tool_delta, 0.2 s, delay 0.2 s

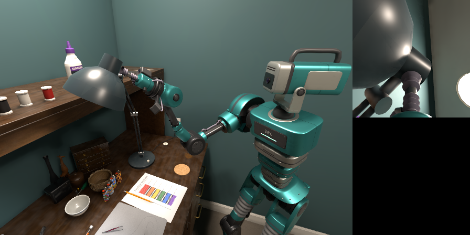R -147 72 460, -70 -54 -47, 71 -57 -41, 40. Camera 737, 0 42 91, 100 -1 0

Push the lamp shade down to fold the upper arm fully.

R499499507
